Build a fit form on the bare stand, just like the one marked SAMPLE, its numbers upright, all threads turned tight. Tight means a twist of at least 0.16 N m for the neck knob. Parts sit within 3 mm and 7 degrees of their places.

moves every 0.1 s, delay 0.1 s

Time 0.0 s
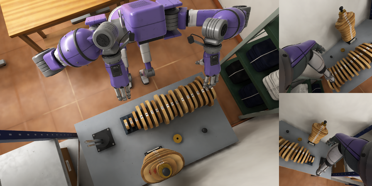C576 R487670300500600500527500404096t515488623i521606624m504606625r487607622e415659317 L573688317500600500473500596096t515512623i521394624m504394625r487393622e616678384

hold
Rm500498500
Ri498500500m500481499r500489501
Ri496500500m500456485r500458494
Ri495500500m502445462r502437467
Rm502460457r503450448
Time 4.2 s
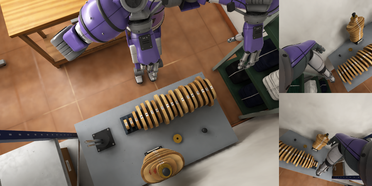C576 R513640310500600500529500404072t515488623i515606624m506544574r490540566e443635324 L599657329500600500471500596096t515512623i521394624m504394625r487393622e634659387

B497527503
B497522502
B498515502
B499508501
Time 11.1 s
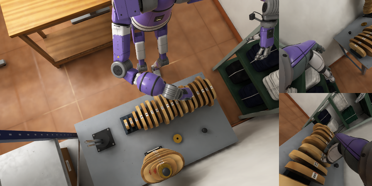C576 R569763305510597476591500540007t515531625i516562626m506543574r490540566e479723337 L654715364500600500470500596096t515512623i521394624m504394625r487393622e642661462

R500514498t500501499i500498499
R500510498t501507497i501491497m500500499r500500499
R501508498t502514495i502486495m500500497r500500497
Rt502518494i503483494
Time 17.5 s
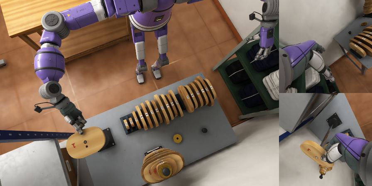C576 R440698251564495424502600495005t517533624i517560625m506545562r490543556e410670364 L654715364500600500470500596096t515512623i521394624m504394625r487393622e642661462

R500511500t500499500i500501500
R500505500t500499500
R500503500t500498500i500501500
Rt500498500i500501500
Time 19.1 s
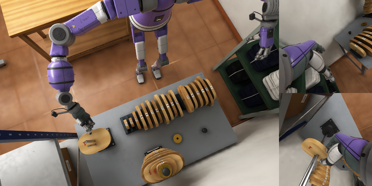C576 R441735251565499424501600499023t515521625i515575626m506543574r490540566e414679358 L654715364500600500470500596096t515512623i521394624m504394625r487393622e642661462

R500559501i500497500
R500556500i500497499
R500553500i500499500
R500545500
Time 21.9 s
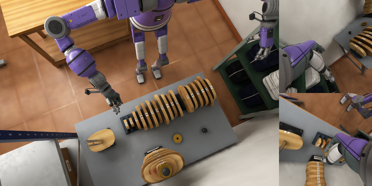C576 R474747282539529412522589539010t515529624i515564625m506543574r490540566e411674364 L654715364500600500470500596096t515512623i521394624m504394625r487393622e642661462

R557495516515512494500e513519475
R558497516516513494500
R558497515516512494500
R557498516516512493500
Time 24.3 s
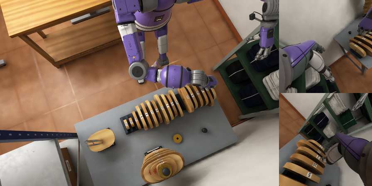C576 R600751320510597476592501540011t515528624i515565625m506543574r490540566e502711331 L654715364500600500470500596096t515512623i521394624m504394625r487393622e642661462

hold
R499500500
hold
hold
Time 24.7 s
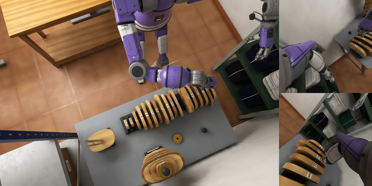C576 R600751320511597476591500540011t515528624i515565625m506543574r490540566e502711331 L654715364500600500470500596096t515512623i521394624m504394625r487393622e642661462

R500508500
R501516499
R501520499
R501519497
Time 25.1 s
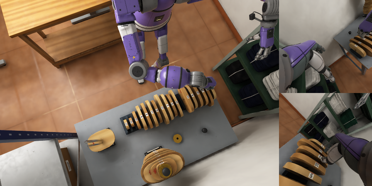C576 R600755319510597476591500540011t515528624i515565625m506543574r490540566e502713332 L654715364500600500470500596096t515512623i521394624m504394625r487393622e642661462

R501520497
R501519497t500503500i500498500
R501516498t500505500i500496500
R501514498t500505500
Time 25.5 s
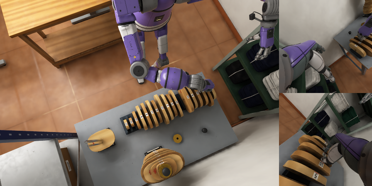C576 R601763318510597476591500540009t515530624i515564625m506543574r490540566e503715334 L654715364500600500470500596096t515512623i521394624m504394625r487393622e642661462

R501511499t500504500i500496500
R500507499t501503499i501496499
R500504499t501510497i502490497m500500497r500500497
Rt502516494i503485494
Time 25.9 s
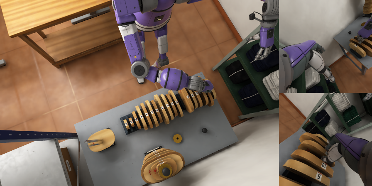C576 R601767318511597476591500540006t515532624i516561625m506543574r490540566e504716335 L654715364500600500470500596096t515512623i521394624m504394625r487393622e642661462

Ri502485494m500500497r500500497
R500499500t502517494i502484494m500500497r500500497
R500492500i502485495m500500497
R500481500m500500497r500500497
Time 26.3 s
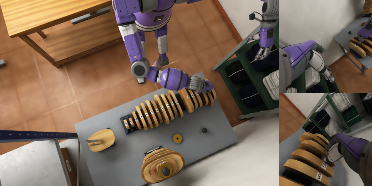C576 R601767318510597476591500540004t515533624i516560625m507544570r490540562e504716335 L654715364500600500470500596096t515512623i521394624m504394625r487393622e642661462

R501464499m500500497r500501497
R500452500
R500444500m500500497r500501497
R499443500500499502500
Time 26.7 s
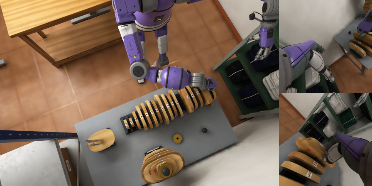C576 R601751318511597476591500540004t515533624i515561625m507544567r490541558e503712332 L654715364500600500470500596096t515512623i521394624m504394625r487393622e642661462

R495448498498494506500m500500497r500501498
R490454496495489510500
R484465494493486512500
R481475493493486512500i503484494m500501499r500501499
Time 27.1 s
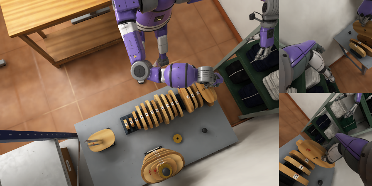C576 R598731316504596472586511549004t515533624i515561625m507544563r490542556e506701326 L655715364500600500470500596096t515512623i521394624m504394625r487393622e642661462

R478481492493487512500
R478483492492487512500
R476485492491487512500
R473484491490486511500
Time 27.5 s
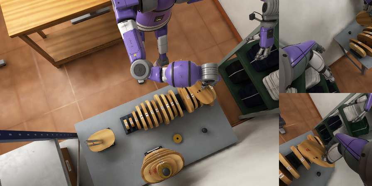C576 R589723312495592461572530563005t515533624i516561625m507545563r490543555e506691323 L654715364500600500470500596096t515512623i521394624m504394625r487393622e642661462

R470485490490486510500
R469486489490487510500
R468487489490487510500
R467487489489486509500
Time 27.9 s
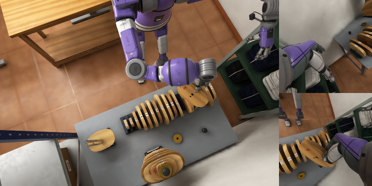C576 R576717307492584446554549569005t516533624i516561625m507545563r490543555e501684320 L654715364500600500470500596096t515512623i521394624m504394625r487393622e642661462

R466488489488486508500
R465489488488487507500
R464488487488487507500e469487496
R463488487487487507500e467487497
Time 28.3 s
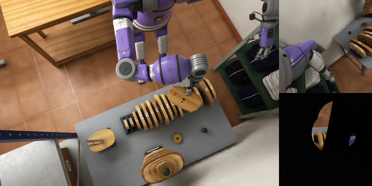C576 R562712302496573432534565568005t516533624i516561625m507545563r490543555e491680317 L654715364500600500470500596096t515512623i521394624m504394625r487393622e642661462

R462488487487487506500e464489499
R461488487487487505500
R460486486486487504500
R458486485486486504500
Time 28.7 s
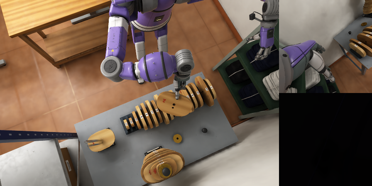C576 R547706295505559419516579559005t516533624i516561625m507545563r490543555e476675316 L654715364500600500470500596096t515512623i521394624m504394625r487393622e642661462

R456486484486486504500
R454486484486486503500
R452485483486487501500
R450484481486487501500
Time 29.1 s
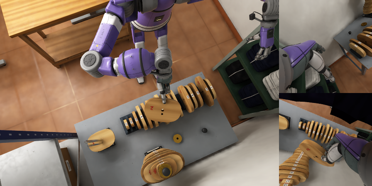C576 R532701289519544412504589545005t516533624i516561625m507545563r490543555e455673321 L654715364500600500470500596096t515512623i521394624m504394625r487393622e642661462

R449483481486488500500e440495539
R449484481487488500500e443494545
R447483480487488499500
R448483480488489499500
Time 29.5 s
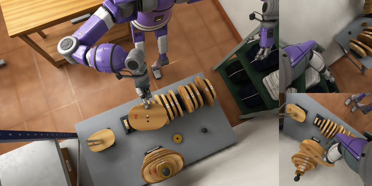C576 R509692280537525410497597525005t516533624i516561625m507545563r490543555e430672336 L655715364500600500470500596096t515512623i521394624m504394625r487393622e642661462

R448484480489490499500
R449485480491491498500
R447487479491491498500
R446490478491492498500
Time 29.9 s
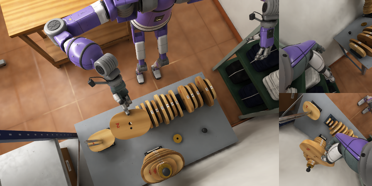C576 R488686271550511414497599511005t516533624i516561625m507545563r490543555e415670355 L654715364500600500470500596096t515512623i521394624m504394625r487393622e642661462

R446494478492493498500
R447497478493494498500
R447500478494494498500
R447503478494495499500
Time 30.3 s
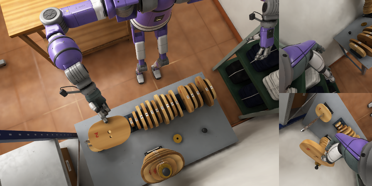C576 R466683262558501419500600501005t516533624i516561625m507545563r490543555e409667367 L654715364500600500470500596096t515512623i521394624m504394625r487393622e642661462

R449507479495496499500
R453509480
R462509484498499500500
R474507489
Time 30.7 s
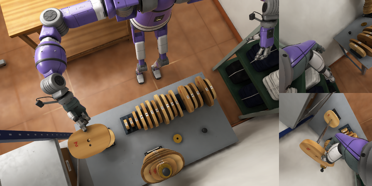C576 R446686253562496422502600496005t516533624i516561625m507545563r490543555e410668367 L654715364500600500470500596096t515512623i521394624m504394625r487393622e642661462

R487504495
R495501498500500500500
hold
R501499500
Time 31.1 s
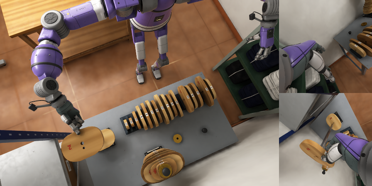C576 R441687251563495422502600495005t516533624i516561625m507545563r490543555e410669364 L654715364500600500470500596096t515512623i521394624m504394625r487393622e642661462

hold
hold
R501504502496500499500t500516495
R501509503494501499500
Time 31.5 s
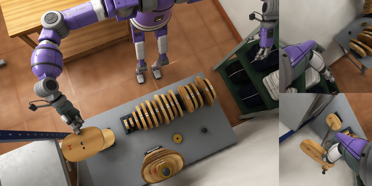C576 R441687251563495422502600495005t516533624i516561625m507545563r490543555e410669364 L654715364500600500470500596096t515512623i521394624m504394625r487393622e642661462

R500514503495501499500
R500515502
R500517500
R500517500
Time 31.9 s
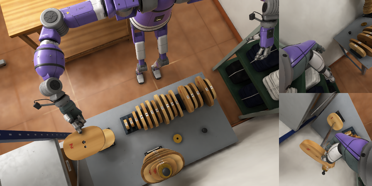C576 R441693252562490422503599490005t516533624i516561625m507545563r490543555e409668367 L654715364500600500470500596096t515512623i521394624m504394625r487393622e642661462

R500517500
R500516501t500513496i501488496
R500514500t500504499i500496499
R500511500t500499500i500501500
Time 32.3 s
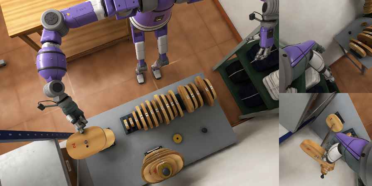C576 R441700252562490422503599490005t516533624i516561625m507545563r490543555e410669366 L654715364500600500470500596096t515512623i521394624m504394625r487393622e642661462

Rt500499500
Rt500498500i501501500
R501500500t500498500i500501500
Rt500494500i500505500m500500502r500499502
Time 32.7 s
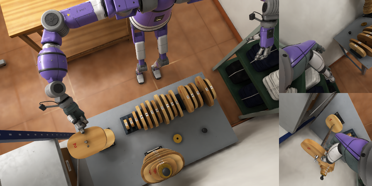C576 R441702252562490422503599490008t516531624i516563625m507545563r490543555e410670366 L654715364500600500470500596096t515512623i521394624m504394625r487393622e642661462

Rt500491500i500510500m500499506r500499505
Ri500510500r500499505
Ri500508500m499500506r500499505
R500503500t499498500m499500506r500499505
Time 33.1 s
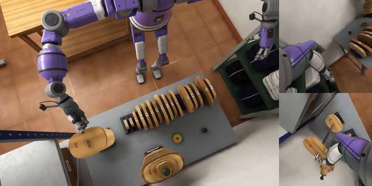C576 R441702252562490422503599490023t516522624i515575625m507544568r490542560e410670366 L654715364500600500470500596096t515512623i521394624m504394625r487393622e642661462

R500514500502500500500i499501499r500499505
R500527500504500501500i499499499m500500503
R500540500507500502500i500497500
R499549500508500503500i500496500
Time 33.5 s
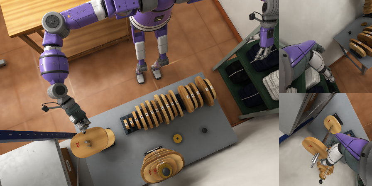C576 R441710252562493422502600493025t515521624i514578625m506544574r490541566e410671365 L654715364500600500470500596096t515512623i521394624m504394625r487393622e642661462

R500552500i500496500
R500555500503500501500i500496500
R500555500501500500500e510515483
R500553500e511519483
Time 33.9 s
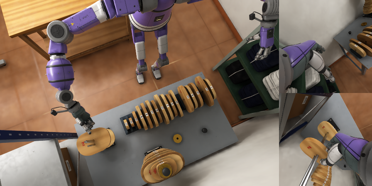C576 R441732252562500422500600500023t515521624i515574625m506544574r490541566e413676359 L654715364500600500470500596096t515512623i521394624m504394625r487393622e642661462

R500553500
R500556501i500498500
R499547500
R500541501
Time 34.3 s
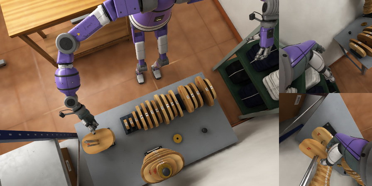C576 R441754252562500422500600500023t515521624i515574625m506544574r490541566e418686353 L654715364500600500470500596096t515512623i521394624m504394625r487393622e642661462

R500529501
R499519502i500498500
R497510505
R496508509i500497500
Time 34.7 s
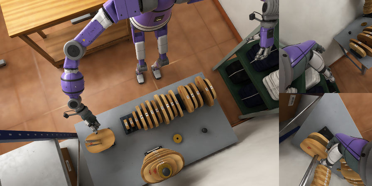C576 R441765252562500422500600500023t515521624i515574625m506544574r490541566e424696350 L654715364500600500470500596096t515512623i521394624m504394625r487393622e642661462

R495507510
R495507511
R496506511
R495503513
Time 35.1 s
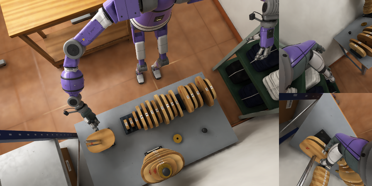C576 R439768256562500422500600500022t515521624i515572625m506544574r490541566e423697352 L654715364500600500470500596096t515512623i521394624m504394625r487393622e642661462

R494498519502502499500
R497491524505504498500t500504500i500495500
R508482526510507496500t500505500i500495500
R518477524513509495500t500505500i500495500
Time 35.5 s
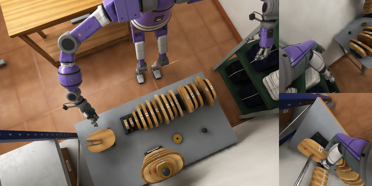C576 R437766264559503419502600505019t515523624i515569626m506544574r490541566e418692357 L654715364500600500470500596096t515512623i521394624m504394625r487393622e642661462

R523478519513509495500t500505500i500497500
R524481513511508495500t500504499i500495499
R524483509510507495500t500501500i500499500
R522485508510507496500t500501500
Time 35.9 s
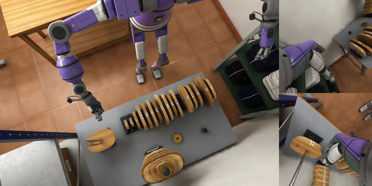C576 R446758272549513414510597521011t515528624i515564625m506544574r490541566e412678363 L655715364500600500470500596096t515512623i521394624m504394625r487393622e642661462

R522485508510507496500
R522486508510507496500
R526486508511508495500
R531485509513510494500
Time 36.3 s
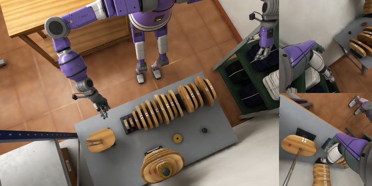C576 R455752275541523412518593533011t515529624i515565626m506544574r490541566e410674365 L654715364500600500470500596096t515512623i521394624m504394625r487393622e642661462

R534485509514511494500
R536486510515512494500
R537488509515512494500
R537491508516512494500
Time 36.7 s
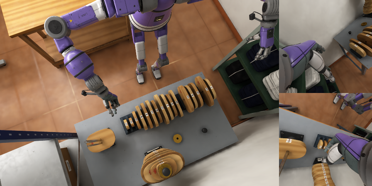C576 R469747279530538412531583547011t515529624i515565626m506544574r490541566e411674364 L654715364500600500470500596096t515512623i521394624m504394625r487393622e642661462

R538493508516512494500e510505479
R538494508516512493500
R538495506515512493500t500499500
R539499507516512494500
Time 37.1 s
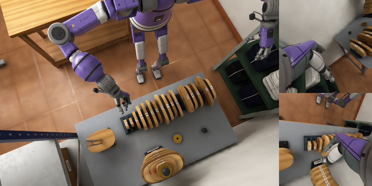C576 R484744283519555419547568557011t515529624i515565626m506544574r490541566e415676356 L654715364500600500470500596096t515512623i521394624m504394625r487393622e642661462

R540498506515512494500
R539499506515512493500
R538499506515511493500
R538499506515511494500
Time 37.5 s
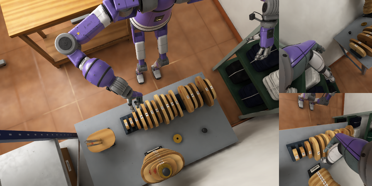C576 R499745286512570430562550560012t515528624i515565626m506544574r490541566e422680346 L654715364500600500470500596096t515512623i521394624m504394625r487393622e642661462

R540498506516512493500
R540499506516512493500e524505477
R539500506515511494500
R540500506514511494500
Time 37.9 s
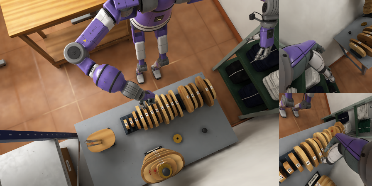C576 R515745290508584446575530558012t515528624i515565626m506544574r490541566e432683337 L654715364500600500470500596096t515512623i521394624m504394625r487393622e642661462

R542500506515511493500
R542501506515512493500
R542504505515511494500
R541507505514511494500
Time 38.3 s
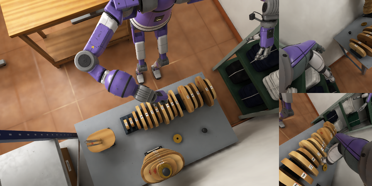C576 R533745293508593464586511549012t515528624i515565626m506544574r490541566e443687329 L654715364500600500470500596096t515512623i521394624m504394625r487393622e642661462

R533510504511509495500
R521513502506505497500
R509511500502502498500
hold
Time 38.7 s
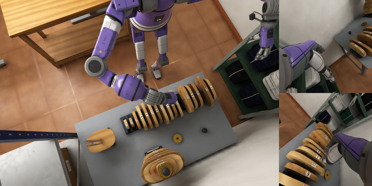C576 R545750295510597476591501541012t515528624i515565626m506544574r490541566e453691325 L655715364500600500470500596096t515512623i521394624m504394625r487393622e642661462

R500501499500500500500
hold
hold
R500508500
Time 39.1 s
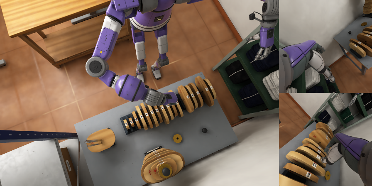C576 R545751295510597476591500540012t515528624i515565626m506544574r490541566e454692325 L654715364500600500470500596096t515512623i521394624m504394625r487393622e642661462

R500515499
R501520498
R501520497
R501521497
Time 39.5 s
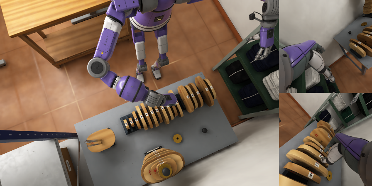C576 R545757295510597476591500541012t515528624i515565626m506544574r490541566e455695325 L654715364500600500470500596096t515512623i521394624m504394625r487393622e642661462

R501519498t500503500i500497500
R501517498t500505500i500495500
R501514498i500494500
R501510499t500504500i500494500
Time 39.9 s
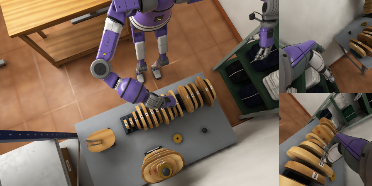C576 R546764294510597476591500541007t515531624i515562626m506544574r490541566e457699326 L654715364500600500470500596096t515512623i521394624m504394625r487393622e642661462

R500507499i501495498
R500504499t501510497i502490496m500500498r500500498
Rt502516494i503484494m500500497r500500497
Rt502517494m500500497
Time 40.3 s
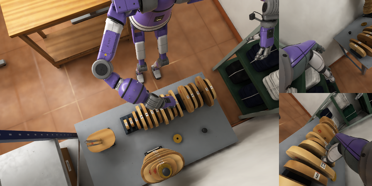C576 R546766293510597476591500541006t515532625i516560625m506544574r490541565e458700326 L654715364500600500470500596096t515512623i521394624m504394625r487393622e642661462

R499500500t502517494i503484494m500500497r500500497
R499492500m500500497r500500497
R500481500m500500497e496488497
R501463500m500500497r500501497e493480495
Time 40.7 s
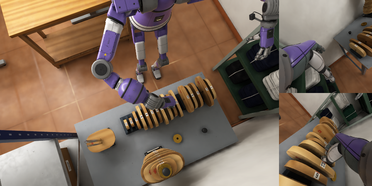C576 R546765293510597477591500540005t516532624i517560625m506544569r490541561e458700326 L654715364500600500470500596096t515512623i521394624m504394625r487393622e642661462

R500451500e492475495
R500444500i501484494m500500497r500501497e492474495
R500444500500498501500e496474494
R498453500498494506500m500500497r500501498
